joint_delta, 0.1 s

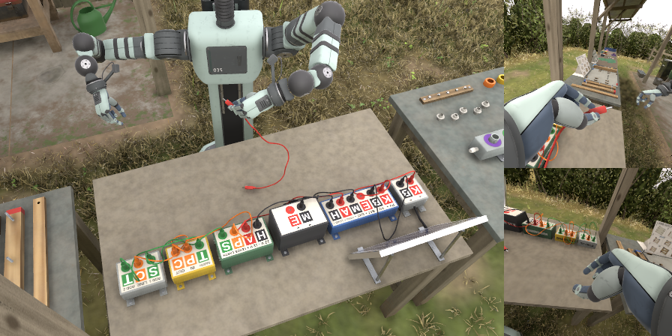R joints 136 109 87 126 84 -19 -46, 348 -367 255, 6 52 -85, 99 -11 0, 14, tips 13 21 104, 13 58 105, 5 36 62, -9 33 56. L joints 146 23 22 83 -48 -43 29, 492 20 446, -47 -69 -55, -81 58 -4, 2, tips 11 -29 104, 13 -49 106, 5 -38 52, -8 -37 47. Torso joints 713. Base. Camera 1283 39 1238, -58 3 -81, 5 100 0

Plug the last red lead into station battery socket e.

R500500500500500500500501t500499500i500500500m500500500r500501500 L502462456490500486424499t502488496i502513495m500500501r500500500
